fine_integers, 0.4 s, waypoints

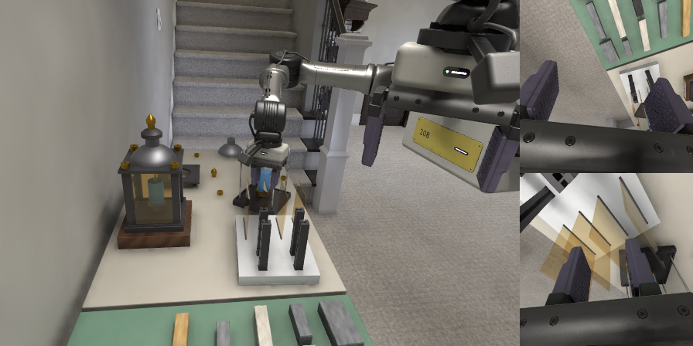R 498 -122 206, 0 0 -100, 81 -59 0, 40. L 498 382 484, 0 0 -100, 77 -64 0, 94. Base. Camera 741 629 603, -26 -86 -43, -96 26 7
49763,-12171,20630,-28012,-14202,18,3983,49796,38221,48356,-28473,-13252,57,9400,0,0,0

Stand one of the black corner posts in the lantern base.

51757,-5514,19083,-24018,-20289,23,3983,49819,38270,48309,-28476,-13260,53,9400,1,-2,0
